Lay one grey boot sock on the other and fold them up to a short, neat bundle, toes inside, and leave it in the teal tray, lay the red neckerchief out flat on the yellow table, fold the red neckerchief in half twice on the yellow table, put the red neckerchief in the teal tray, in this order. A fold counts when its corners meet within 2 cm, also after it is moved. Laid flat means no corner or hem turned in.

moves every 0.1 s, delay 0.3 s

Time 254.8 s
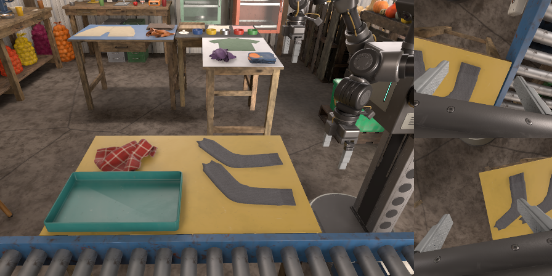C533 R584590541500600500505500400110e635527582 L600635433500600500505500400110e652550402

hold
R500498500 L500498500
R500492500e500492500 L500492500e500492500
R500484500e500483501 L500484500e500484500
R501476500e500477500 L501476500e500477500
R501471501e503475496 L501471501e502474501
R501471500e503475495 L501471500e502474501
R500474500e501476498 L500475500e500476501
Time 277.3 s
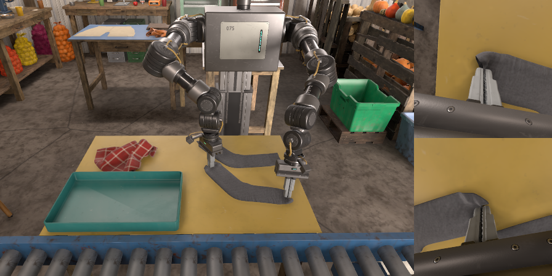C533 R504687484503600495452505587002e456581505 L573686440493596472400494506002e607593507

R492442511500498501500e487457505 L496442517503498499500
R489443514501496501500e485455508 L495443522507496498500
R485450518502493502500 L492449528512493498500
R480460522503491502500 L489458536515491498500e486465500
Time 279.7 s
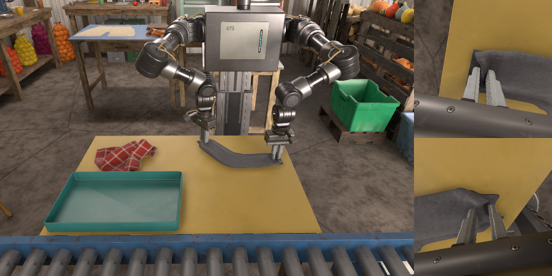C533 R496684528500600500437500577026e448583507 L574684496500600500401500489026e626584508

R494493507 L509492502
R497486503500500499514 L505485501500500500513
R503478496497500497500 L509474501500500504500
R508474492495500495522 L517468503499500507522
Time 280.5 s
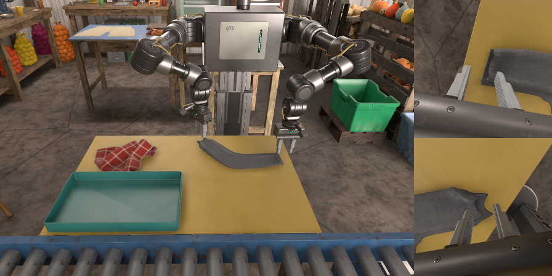C533 R494676530504600496437506577048e444577508 L584674497494600499401494489048e642576513

R499500499
hold
hold
hold
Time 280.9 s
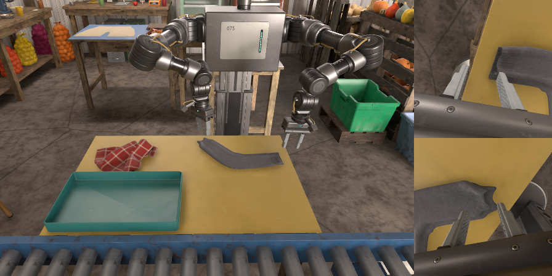C533 R496674529508599492437511577048e443576508 L587672498489599498401489489048e648576515

R500506501500501500500
R500512502
R500519502500502499500
R500521501e499519503
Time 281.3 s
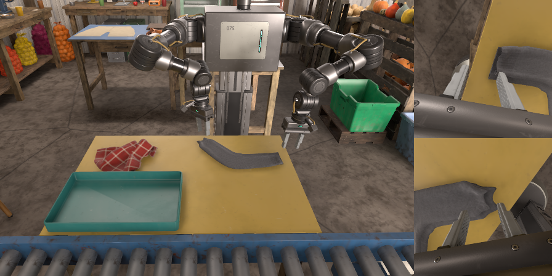C533 R496674529508599492437511577048e443577508 L588672498489599499401489489048e648576515

R500520501
R500516501500500500500
R500513501
R500511500500500500492
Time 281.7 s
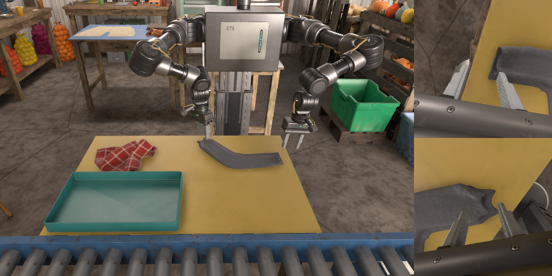C533 R496682529508599492439511578048e442584509 L587672498489599499401489489048e648576515

R501506498
R502503497500500500484
R504502494
R504502495500500500492 L500500499
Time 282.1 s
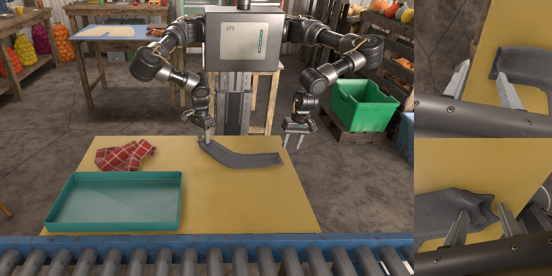C533 R496686530508599493439511578046e442588509 L588672498489599499401489489048e648576515

R505502494
R504502496500500499492
R504502496
R503502496500500500493
